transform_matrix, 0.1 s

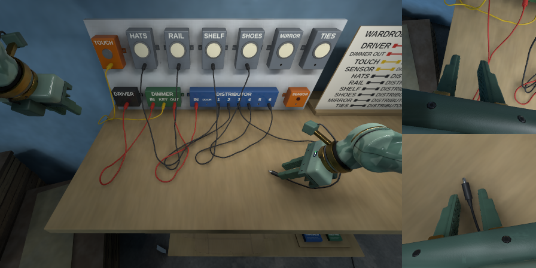R 445 -237 35, 31 43 -85, 83 -56 3, 26. L 506 319 203, 52 1 -85, 0 -100 -1, 27. Base. Head 0 45. Camera 158 0 469, 71 0 -71, 0 -100 0
right matrix: 0.460 0.831 0.313 0.445 0.714 -0.555 0.427 -0.237 0.529 0.027 -0.848 0.035; gripper: 0.026
left matrix: 0.854 0.004 0.520 0.506 -0.001 -1.000 0.011 0.319 0.520 -0.010 -0.854 0.203; gripper: 0.027
base: 0.000 0.000 0.000
head: 0.002 0.786

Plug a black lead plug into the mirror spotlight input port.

right matrix: 0.453 0.841 0.298 0.443 0.721 -0.541 0.432 -0.239 0.524 0.019 -0.851 0.033
left matrix: 0.854 0.004 0.520 0.506 -0.002 -1.000 0.011 0.319 0.520 -0.010 -0.854 0.203
